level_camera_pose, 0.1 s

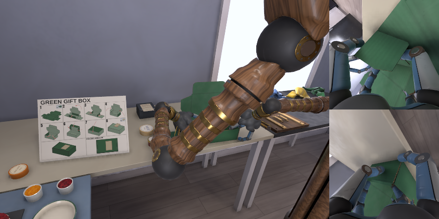R 456 576 960, -27 80 54, -90 0 -44, 20, tips 0 -12 179, 64 0 179, -3 28 179, -76 -5 181. L 226 581 934, 79 57 23, -55 82 -15, 53, tips 0 43 178, 84 -1 179, 0 -30 179, -122 0 173. Base. Camera 632, 2 44 90, 100 -4 0
R614644490473580554410500456020t500500500i500500500m500500500r500500500 L556645484579557523445582485053t500500500i500500500m500500500r500500500 B500500500

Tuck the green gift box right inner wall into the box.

R614644490473580554410500456006t500500499m502495497 L556647484579557523445582484074t500521503i491497500r496501496
